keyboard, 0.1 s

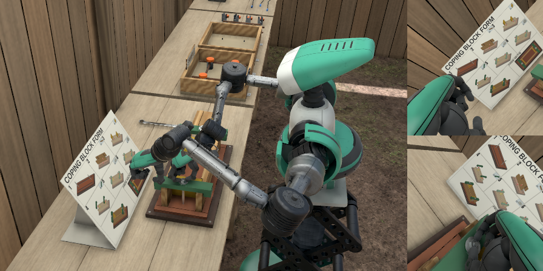R -46 1018 1211, 0 100 -1, -99 0 -16, 4, tips 18 32 107, 18 59 108, 6 44 65, -9 40 58, -21 40 53. L -140 866 1031, 0 100 0, 90 0 -44, 17, tips 16 -24 107, 17 -69 107, 6 -43 74, -10 -40 66, -22 -39 60. Base. Camera 1148, 1 56 83, 100 -3 0

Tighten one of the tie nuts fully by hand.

R> d1 e3 x4 ring 0 1 -1 little 0 0 -1
